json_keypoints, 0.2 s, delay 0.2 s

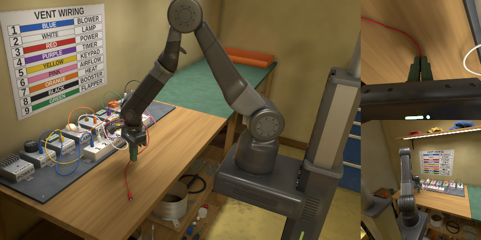R 495 128 33, 0 0 -100, 89 -45 0, 2. Base. Camera -54 988 695, 35 -83 -43, -90 -42 7
{"arm": {"points": [495.2, 128.1, 153.4, 484.8, 133.2, 33.4, 504.8, 123.0, 33.4]}, "base": [0.0, 0.0, 0.000]}

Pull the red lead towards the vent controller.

{"arm": {"points": [511.9, 125.5, 159.4, 503.8, 131.2, 39.3, 519.8, 118.3, 39.4]}, "base": [0.1, 0.0, 0.000]}
